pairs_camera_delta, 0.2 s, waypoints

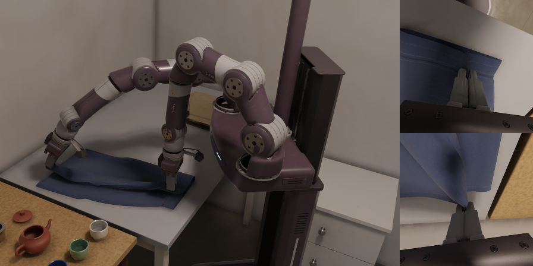R -524 104 1543, -50 67 55, -24 49 -83, 4. L -98 180 1512, -7 85 52, -26 48 -84, 6. Base. Camera 1767, 6 -86 -51

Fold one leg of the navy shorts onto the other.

R: position x=-5 y=+18 z=+5 rotation rx=-0.5 ry=+1.5 rz=+1.4 grip=+2 | L: position x=+3 y=+11 z=+0 rotation rx=+0.0 ry=+0.3 rz=+0.1 grip=-6 | base forward=+0 left=+0 turn_left=+0.1
